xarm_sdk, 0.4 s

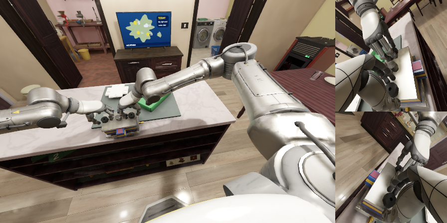R 577 28 125, 14 -2 -99, 12 99 -1, 44, tips 14 21 134, 25 80 135, 7 80 135, -11 44 71. L 588 166 123, 16 -1 -99, -31 95 -6, 43, tips 14 -21 134, 26 -80 135, 7 -81 135, -11 -43 71. Base. Head -19 46. Camera 132 -24 570, 66 -22 -72, -32 -95 0
right.set_servo_cartesian([577.5, 27.9, 125.1, -179.7, 8.4, 173.1])
right.set_gripper_position(357)
right.move_thumb(13.7, 20.7, 133.9)
right.move_index(25.3, 80.5, 135.3)
right.move_middle(7.2, 80.4, 135.1)
right.move_ring(-10.6, 43.6, 71.3)
left.set_servo_cartesian([588.1, 166.0, 123.2, -176.7, 8.4, -161.4])
left.set_gripper_position(353)
left.move_thumb(13.7, -21.2, 134.2)
left.move_index(26.1, -80.1, 135.5)
left.move_middle(6.7, -80.6, 135.3)
left.move_ring(-10.8, -43.2, 71.1)
base.move(0.0, 0.0, 0.0)
head.move(-18.6, 45.7)

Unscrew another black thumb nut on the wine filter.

right.set_servo_cartesian([576.9, 28.6, 124.1, -185.6, 6.7, 134.1])
right.move_thumb(13.2, 20.4, 134.6)
right.move_index(25.5, 80.3, 136.0)
right.move_middle(7.2, 79.6, 135.3)
right.move_ring(-10.5, 43.6, 71.5)
left.set_servo_cartesian([589.1, 165.0, 124.5, -182.7, 8.6, -200.4])
left.set_gripper_position(356)
left.move_thumb(13.4, -20.8, 133.7)
left.move_index(26.2, -79.8, 135.5)
left.move_middle(6.7, -80.4, 135.3)
left.move_ring(-10.9, -43.9, 70.6)
base.move(0.0, 0.1, 0.0)
